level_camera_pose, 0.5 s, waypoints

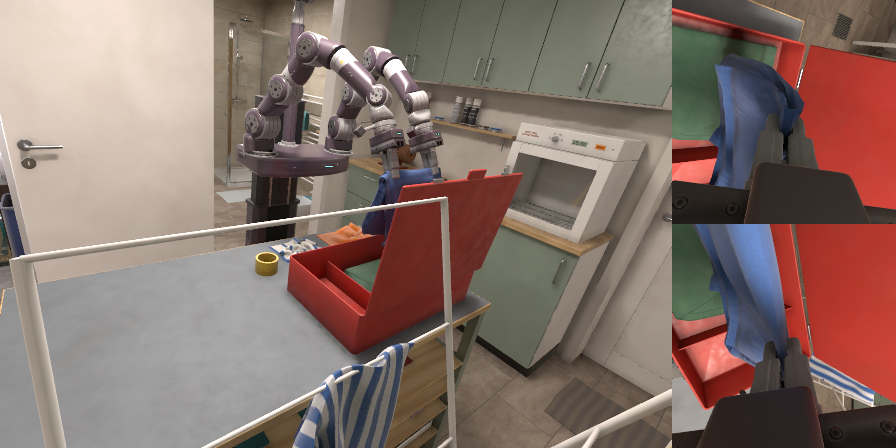R 195 222 958, 29 88 -36, 54 -47 -70, 8. L 345 221 1081, 38 88 -28, 58 -47 -67, 8. Base. Camera 1462, 5 38 92, 99 -13 0
R549556490529588464554453430008 L586555520538588472558453433008 B500500500

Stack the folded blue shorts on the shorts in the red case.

R570566467541576449546435439004 L607565498549576458550436442006
